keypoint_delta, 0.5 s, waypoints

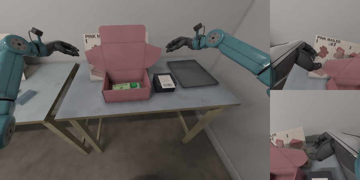R 190 259 577, -80 58 17, 21 0 98, 29, tips 15 25 124, 21 68 126, 4 69 125. L -312 257 527, 75 58 33, 40 1 -92, 28, tips 15 -26 124, 21 -68 125, 4 -68 125. Base. Head -6 46. Camera 491, 0 72 70, 100 0 0

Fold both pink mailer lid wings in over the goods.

R478506497500499508499499497t500503500i500496499m500499500 L525506501498498505503499494t500495499i500502500m500502500 B500500500
